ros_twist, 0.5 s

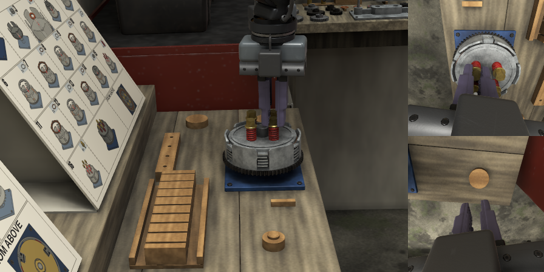R 309 -201 119, 0 0 -100, 26 -97 0, 17. L 324 17 107, 0 0 -100, 98 -18 0, 12. Base. Camera 374 922 468, 6 -92 -40, -100 -4 -5

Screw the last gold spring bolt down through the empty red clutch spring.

right_twist: {linear: {x: 0.000, y: 0.000, z: 0.000}, angular: {x: 0.00, y: 0.00, z: 0.00}}
right_gripper: {position: 0.017}
left_twist: {linear: {x: 0.000, y: -0.001, z: 0.000}, angular: {x: 0.00, y: 0.00, z: -0.77}}
left_gripper: {position: 0.000}
cmd_vel: {linear: {x: 0.000, y: 0.000}, angular: {z: 0.000}}
